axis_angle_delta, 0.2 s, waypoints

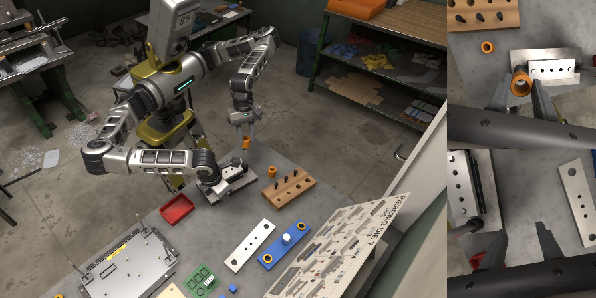R 481 -246 143, 7 25 -97, 97 -25 0, 43. L 433 -37 206, 21 -14 -97, -57 -82 -1, 31. Base. Camera 836 -658 935, -44 53 -73, 79 61 -3

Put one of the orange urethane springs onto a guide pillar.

right position: 0.0 0.0 0.0
left position: -0.1 -0.2 -0.7; rotation: -0.99 0.16 -0.05 0.4; gripper: 2.0
base: 0.0 0.0 0.0
